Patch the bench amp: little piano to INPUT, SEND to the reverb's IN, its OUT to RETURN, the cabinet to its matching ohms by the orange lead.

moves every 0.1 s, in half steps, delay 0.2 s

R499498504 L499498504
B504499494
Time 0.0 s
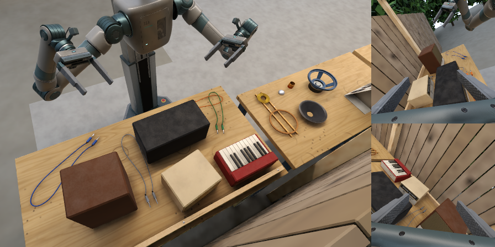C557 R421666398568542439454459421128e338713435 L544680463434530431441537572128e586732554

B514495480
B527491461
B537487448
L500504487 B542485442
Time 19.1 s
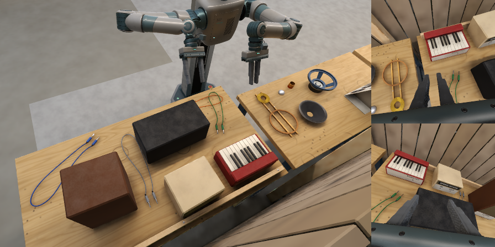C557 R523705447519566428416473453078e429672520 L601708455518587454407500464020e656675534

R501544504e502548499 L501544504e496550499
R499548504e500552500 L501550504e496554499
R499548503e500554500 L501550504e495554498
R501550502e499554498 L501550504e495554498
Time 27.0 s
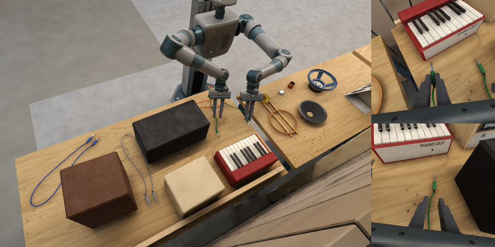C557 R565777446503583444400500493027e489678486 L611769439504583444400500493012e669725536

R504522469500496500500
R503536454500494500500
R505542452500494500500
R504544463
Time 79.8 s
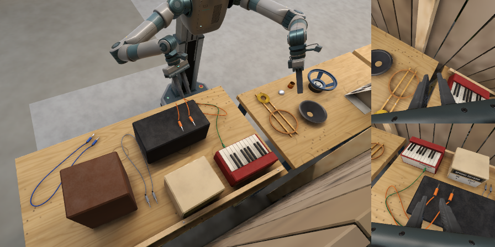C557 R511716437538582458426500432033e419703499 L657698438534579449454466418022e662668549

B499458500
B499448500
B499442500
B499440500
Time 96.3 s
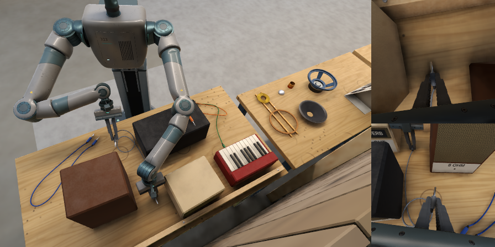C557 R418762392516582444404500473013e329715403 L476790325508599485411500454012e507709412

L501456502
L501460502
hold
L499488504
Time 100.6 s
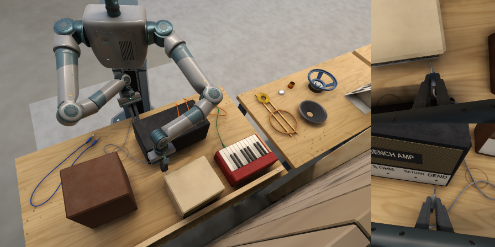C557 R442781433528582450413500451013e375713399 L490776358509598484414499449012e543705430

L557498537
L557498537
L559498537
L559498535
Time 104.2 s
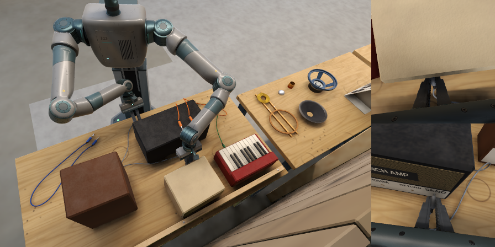C557 R447780422529582451414499448013e370704396 L521782367508599487414500449012e559704447

R510498486497500497500 L506498485
hold
hold
R504498494497500499500 L502498493497500499500
R501498502498500501515 L498498501500500500516
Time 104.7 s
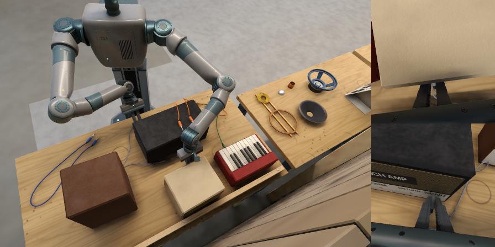C557 R448780421528583452414499448013e370704396 L522782366508599487414501449012e559704446

hold
L496500506
R496496506499498498500
R496492506 L498488505
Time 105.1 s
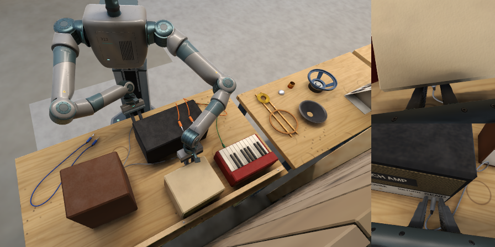C557 R448781420528583452414498448028e371704396 L522783365508599488414501450028e559704446

R490480514 L496472506
R486464522 L494448508
R481440532e511470494 L488424519495500498500
R478424535e514458493 L480412534490500495500
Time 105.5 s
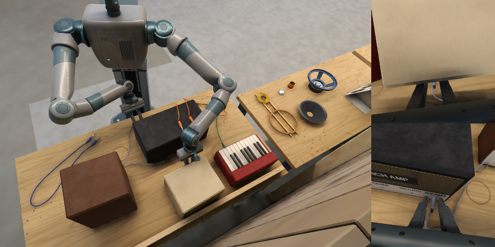C557 R447778422529583452415499448028e371703395 L521778366508599487414500449028e560702447

R481418532e517454494 L469408553484500491500
R486424526e513456494 L463410565481500488500
R491450516 L458414574478500486500
L456416574476500487500
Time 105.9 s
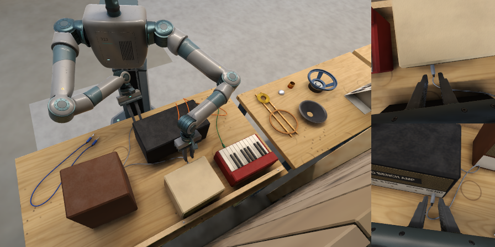C557 R444764428529583452415499448028e374696394 L517763374513597479414500449028e565697451

R496494501 L455418577476500487500e513474513
L455416577476500485500e510472503
L455416577476500485500
L456416576476500485500
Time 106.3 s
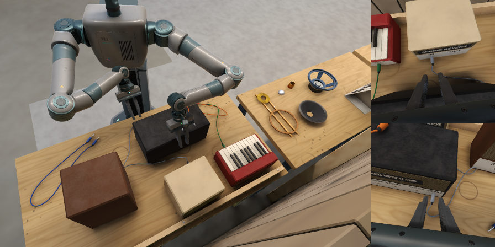C557 R444762428529583452415499448028e374694394 L510749387521591464414500450028e568692454

L458424569479500488500e486464471
L469444551484500491500e486458471
L482470527
hold
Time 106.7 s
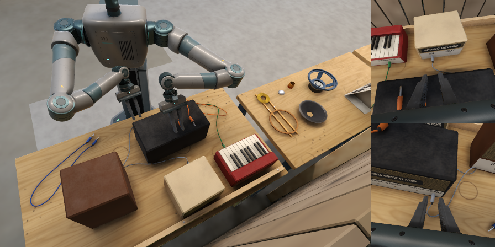C557 R444761428529583452415499448028e374694394 L503736398527583452414499450028e566686451

hold
hold
hold
hold
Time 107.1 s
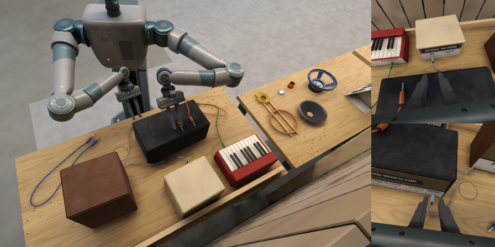C557 R444762428529583452415499448028e374694394 L502735399528583452414500450028e566684449

hold
R496498501
R494498502 L496498501
hold
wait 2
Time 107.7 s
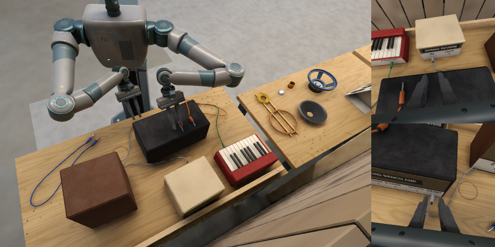C557 R443762428529583452415499448028e374694394 L502735399528583452414500450028e565684449

R496498499500496500500 L492498496500510500500
R492498494500492500500 L485500488503520501500
R485496488503488501500 L476500481503530501500
R480496486503484501500 L471500476504538501500
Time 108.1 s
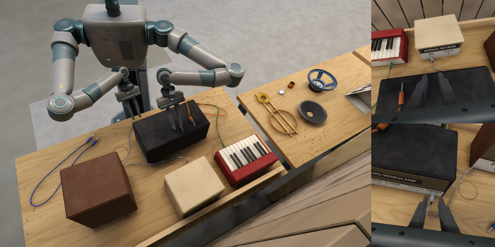C557 R443761428529583452416499446028e372694394 L501735398525583451411500454028e566684450

R475496483503480503500 L468500475504544501500
R475496481503476503500 L467500478504546501500
R474494479503476503500 L466500480505546502500
R472494480505474502500e413452500 L466502482505546502500
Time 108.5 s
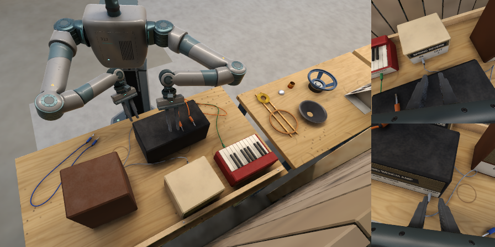C557 R439761424533584457422499437028e361689392 L496735394513585449403501477028e568684453

R472494480505474502500e415454504 L466502482504546501500
R472494480503474503500e415454504 L465502485504548501500
R472494480503476503500 L466500486504548501500e506490511
R471496483504476505500 L466500488504546501500
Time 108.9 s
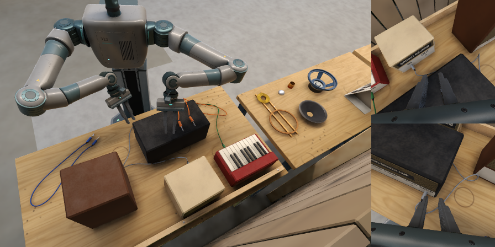C557 R435760421537586465433499426028e347681392 L491736390498587450400500505028e570684456

R473494482504474505500 L466500493504546499500
R473494482504474505500 L465500495504546499500
R471494484503474503500 L465500495504546499500
R471496484503476503500e444458517 L465500495504546499500
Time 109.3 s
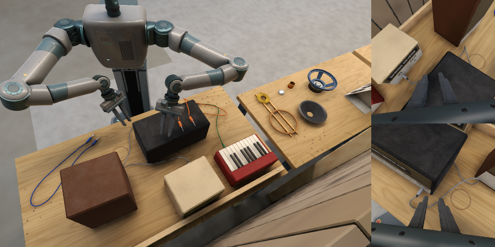C557 R430760417540588473446499416028e335674394 L485737388485588455406500533028e571683457

R471496484503476503500e451450517 L465502497504546499500
R471496484502474506500e459450516 L465502497503548497500
R472494486502474506500e463452517 L465502497505546496500
R472494486502474506500e468456517 L463502498505546496500
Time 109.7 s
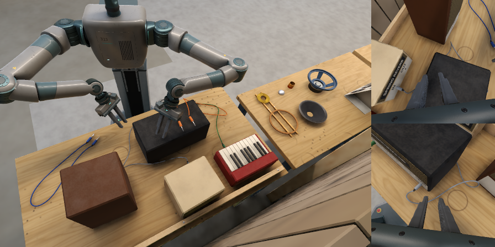C557 R426759414541589481459499409028e326666397 L479737387474589463419500558028e570682455

R472494486502476506500e474450515 L463500498503546497500
R472494486502476506500 L465502497503546497500
R473494488502476506500 L465502497502546495500
R473496488502474506500e477470514 L466502499502546495500
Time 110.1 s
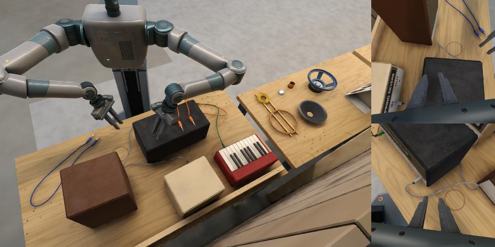C557 R421758411541591488474499404028e321658400 L473738386467591474438500579028e566682450

R471496489501474504500e474484515 L466502499502548495500
R471496489499474504500e473488514 L465500497502546495500
R471496489499476504500e477492512 L465502497501546496500
R471494491500476506500e474500511 L465502497501546496500
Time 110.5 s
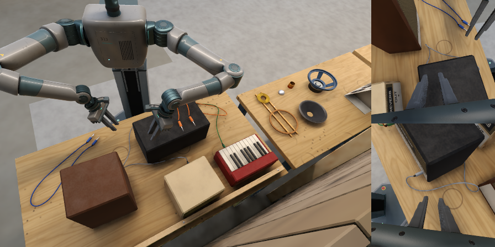C557 R416758408539592495489499401028e317654402 L468738386464592486463500593028e561682444

R471496491500474506500 L465502497501546496500
R472496493500474506500 L466502499501546496500
R472496493500474506500 L465500497500546494500
R474494492500474506500 L468502498500546494500
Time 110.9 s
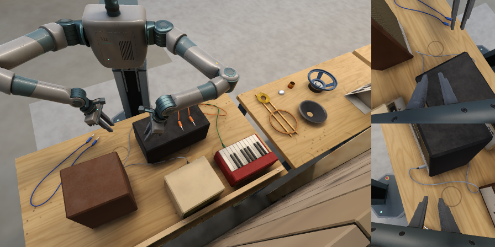C557 R412757406536593501505499400028e313653404 L462739385464593497490500600028e555683436

R473494495500474506500 L465500497500546494500
R472496493498474505500 L467502497499546496500
R473496495498476505500 L465502497499546496500
R472496493498476505500 L466502499498546494500
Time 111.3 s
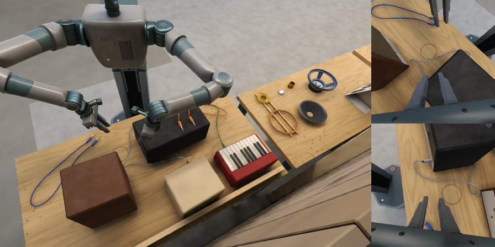C557 R407757405533594506520499402028e311651406 L456740384468594506519500598028e547683428

R473494495499476504500 L466502499498546494500
R471496495500474506500 L468500498498546494500
R473496495498474505500 L467502497496546495500e448492465
R473496495498474505500 L467502497496546495500
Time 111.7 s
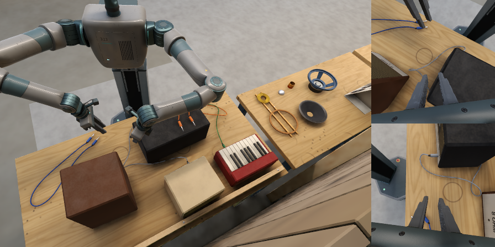C557 R402756403529595510535499406028e308651407 L450740383474595514546499589028e538683422

R473494496498476505500e497496503 L468502498497546497500
R473494496498476505500 L466500499497546497500
R473494495498476505500 L468502498497546497500
R473496495496474506500 L467502497495546498500
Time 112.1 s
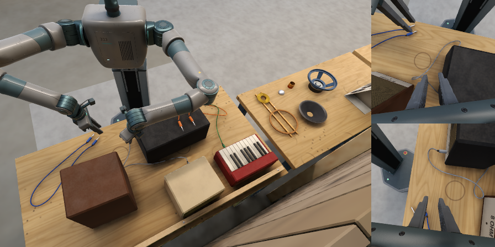C557 R397756402524596512549499413028e307651408 L444741382480596519569500573028e529681416

R473496496496474506500 L468502498495546498500
R473496496496474506500 L468502498495546498500
R473494496498476505500 L468502498494546496500
R475494496498476505500 L467502497495546498500
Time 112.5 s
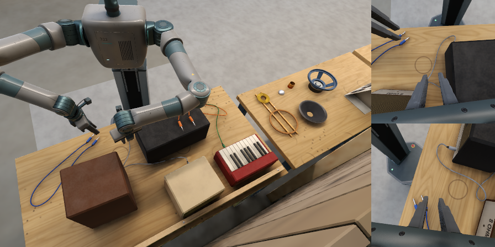C557 R392755401519597514562499421028e306651409 L438742381488597521586500550028e519681411

R473494496498474505500 L468500498495546498500
R473496496495474504500 L468500498496546499500
R473496496495474504500 L468502498494546500500
R473496496495476504500 L470502498494546500500
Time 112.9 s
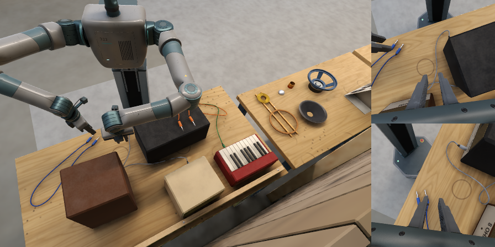C557 R387754399515598515573499432028e304651410 L432742380495598521597500524028e510680408

R475494496496476506500e499494503 L468502498494546500500
R475494496495476504500e499496503 L470502498494546500500
R475494496495476504500e497496503 L469502496494546500500
R478496497497476503500e495498504 L470502498496546499500
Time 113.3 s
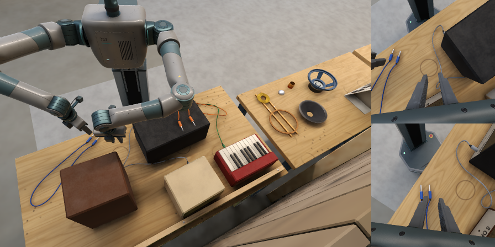C557 R383754398510599514583499444028e303650411 L426743379501598518600500496028e502680406

R480496498497480503500 L470502498496544499500
R484496497497484503500 L472502499496540501500
R487496498497488503500 L478500499496532501500
R492496501498490501500 L485500501497524503500
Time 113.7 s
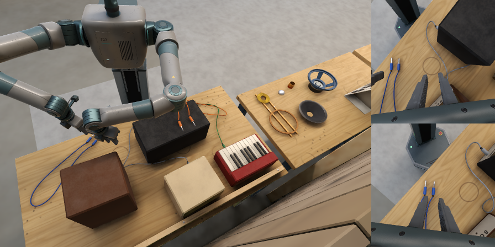C557 R379753397507599513589499455028e301649412 L421743379506599515595499469028e495679404

hold
L497498503498506501500
hold
L501498502
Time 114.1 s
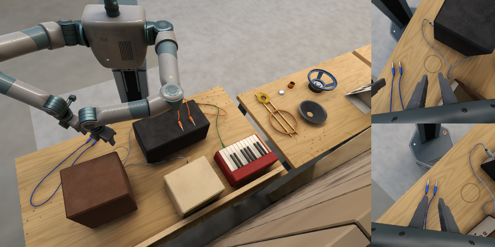C557 R377753397506599512591499459028e300649413 L419744378506599513591500459028e493679404

hold
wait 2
L505498502
R505498502 L508498504
R507498502 L508498504
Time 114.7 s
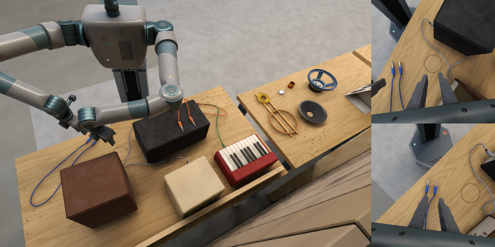C557 R377753397506599512591499459028e300649412 L418744378506599512591499459028e492679404

hold
hold
hold
hold
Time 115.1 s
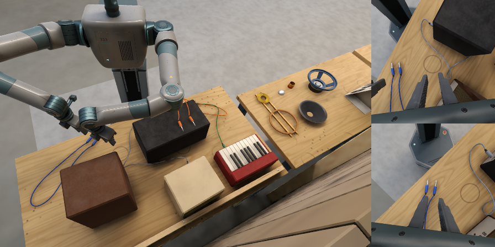C557 R378753397506599512591499459028e301649412 L419744378506599512591499459028e493679404

B496494500
B489482500
B482468500
B476457500
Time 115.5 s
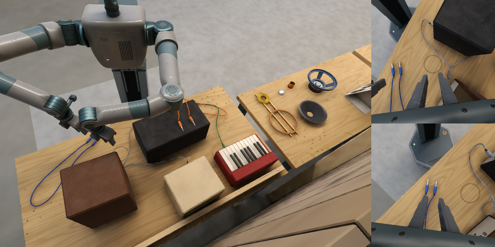C557 R376753398506599513591500459028e298649414 L418744379506599513591500459028e490679405

B471451500
B470449500
B472452499
B476459499
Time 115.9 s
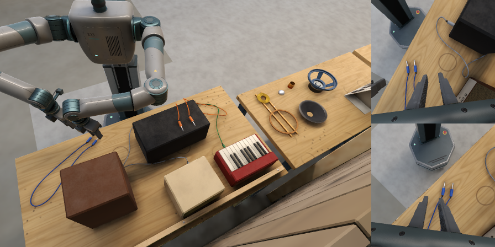C557 R354753408507599512591499459028e277649423 L395743390507599512591499459028e470679415

B482470500
B491484500
hold
hold
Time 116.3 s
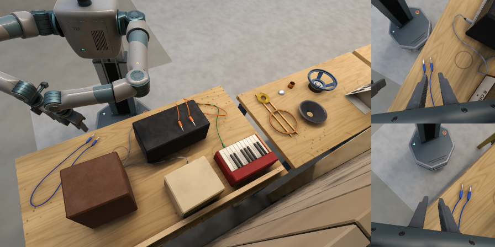C557 R339753415507599512591499459028e264649429 L380743396507599512591499459028e456679421

hold
hold
hold
hold
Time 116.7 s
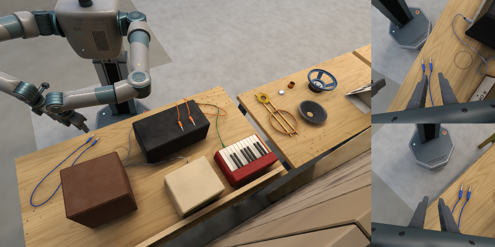C557 R341753414506599512591500459028e264649429 L383744395506599513591500459028e456679421

hold
hold
hold
R503512501 L503524501
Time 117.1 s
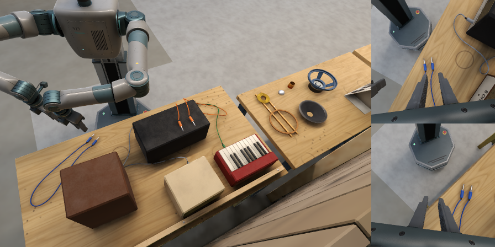C557 R340753414506599512591499459028e263649430 L381744396507599512591499459028e455679421

R499526503 L499552503
R498546501e502544487 L499588503
R499556498e501558485 L500608500
R501560496e503560484 L502620499
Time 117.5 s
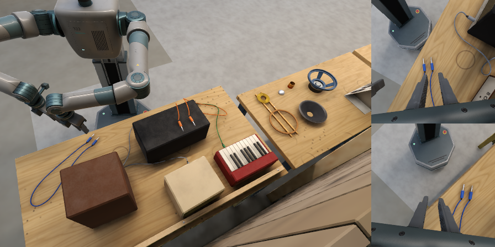C557 R340757414506599512591499459028e263652429 L381751395506599513591499459028e455684421

R502556495501498502500e509554482 L502618499
R501548497e510536486 L503600501499500503500
R501538502 L501576504
R501522502 L503544501
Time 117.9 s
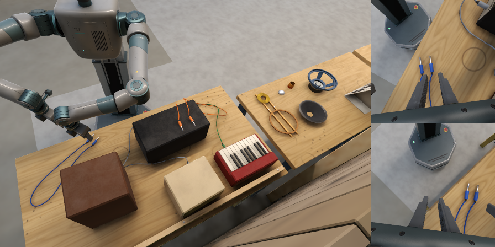C557 R340769413506599513591500459028e264661426 L381774395506599513591500459028e454696422

L503518501
hold
hold
hold
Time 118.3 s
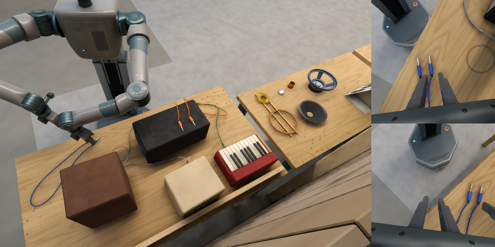C557 R340771413505599513591500459028e265663425 L381778395506599513591500459028e454699423

hold
hold
L501498502
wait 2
L501512510
L502526518502502499500
L502540525
L503544522500504500500
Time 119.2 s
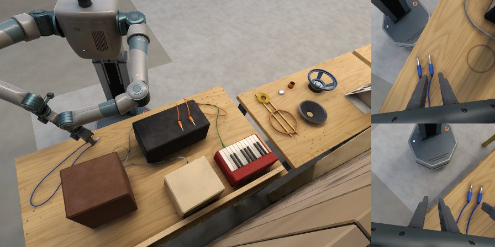C557 R340771413506599513591500459028e265663425 L381779396506599512591500459028e454701423

L505544520
L505538513
L503528509500500500500
L502518506
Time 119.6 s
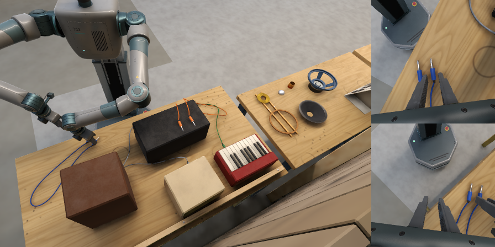C557 R340771413506599513591500459028e265663425 L381787399506599513590500457028e454705424

hold
hold
hold
L503498501500500500471
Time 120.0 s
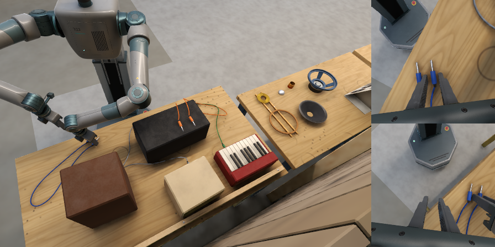C557 R340771413506599513591500459028e265663425 L381790400506599513590500457028e454707425

hold
hold
hold
L503484503
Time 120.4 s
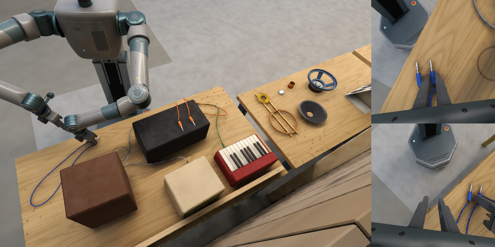C557 R340771413505599513591500459028e265663425 L381790399506599513590500457013e454707425

L506460504
L525440511498500501500
L551434520
R516500497 L583440531497500503500
R538506487 L602448537
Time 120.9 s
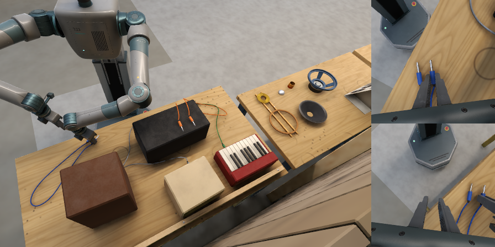C557 R340771413506599513591500459028e265663425 L383784400506599512590500457013e459702424

R569512472 L612458542497500503500
R594518459 L612462542
R608522452 L602468537498500501500
R614524450e612528451 L583472531498500501500
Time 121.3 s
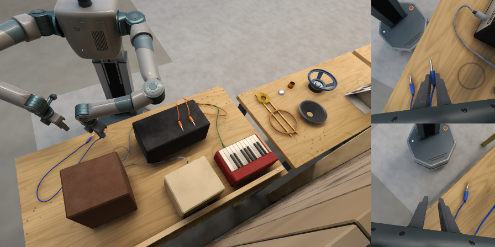C557 R347772410505599513591500459028e274665420 L400775406504599509590500457013e480697430

R603520456e603526460 L556480521
R585516464e583524471 L528488514
R557510476e556518483
R530506488e531508491
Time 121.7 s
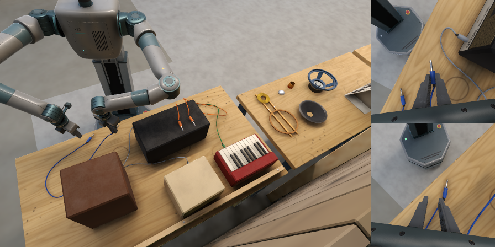C557 R366776401505599514591501459028e292669413 L414771411503600508590500457013e491694435

Re509504497
hold
hold
hold
